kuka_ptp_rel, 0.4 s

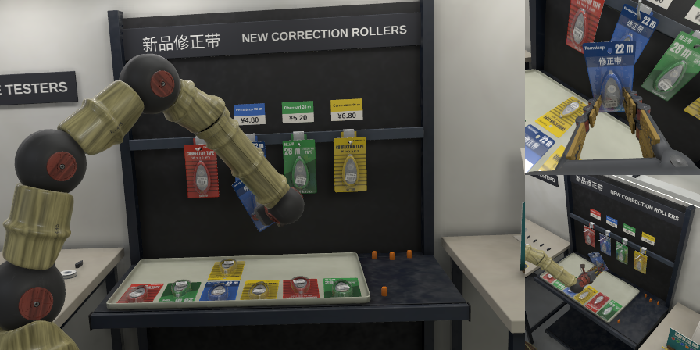R joints 45 17 30 91 101 62 15, 685 -319 191, 92 30 -25, 38 -81 45, 46. Torso joints 40. Base. Camera -862 -551 566, 97 15 -18, 14 -99 -5

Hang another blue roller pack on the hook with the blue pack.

PTP_REL {A1 -4.88, A2 -8.29, A3 1.36, A4 10.23, A5 17.31, A6 -6.08, A7 12.15}
GRIP(43.4)
